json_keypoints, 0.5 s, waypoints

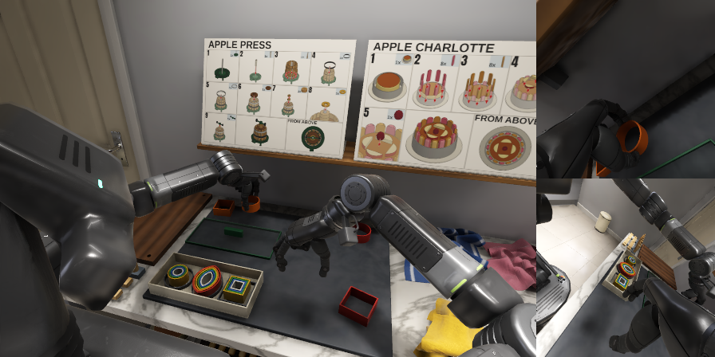R 431 -140 1006, 0 0 -100, 0 100 0, 71, tips 15 4 124, 24 89 125, 7 90 125, -10 41 66, -21 39 59. L 738 96 948, 13 0 -99, -99 -2 -13, 53, tips 15 -13 125, 24 -80 125, 6 -80 125, -10 -40 61, -21 -39 55. Base. Camera -76 -231 1505, 83 27 -48, 30 -95 -2
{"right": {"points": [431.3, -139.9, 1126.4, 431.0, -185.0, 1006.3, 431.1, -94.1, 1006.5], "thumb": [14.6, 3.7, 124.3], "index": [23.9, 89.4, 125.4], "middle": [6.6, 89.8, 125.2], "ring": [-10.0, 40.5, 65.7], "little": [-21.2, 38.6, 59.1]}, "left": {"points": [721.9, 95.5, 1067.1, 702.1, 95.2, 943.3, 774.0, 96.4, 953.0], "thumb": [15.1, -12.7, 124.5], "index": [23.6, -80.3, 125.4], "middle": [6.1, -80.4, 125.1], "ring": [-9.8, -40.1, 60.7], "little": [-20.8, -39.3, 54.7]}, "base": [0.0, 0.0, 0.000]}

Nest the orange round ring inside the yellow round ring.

{"right": {"points": [430.4, -138.8, 1126.4, 430.7, -184.8, 1006.6, 430.8, -93.9, 1006.2], "thumb": [14.7, 3.7, 124.3], "index": [23.8, 89.3, 125.3], "middle": [6.5, 89.9, 125.2], "ring": [-10.0, 40.6, 65.4], "little": [-21.6, 39.1, 58.3]}, "left": {"points": [624.5, 126.3, 1087.8, 606.0, 120.9, 965.9, 662.5, 131.4, 970.4], "thumb": [16.1, -30.9, 122.3], "index": [22.6, -71.3, 124.6], "middle": [6.1, -71.2, 123.3], "ring": [-9.8, -41.1, 57.7], "little": [-21.2, -40.4, 51.3]}, "base": [-0.8, -0.5, -0.001]}
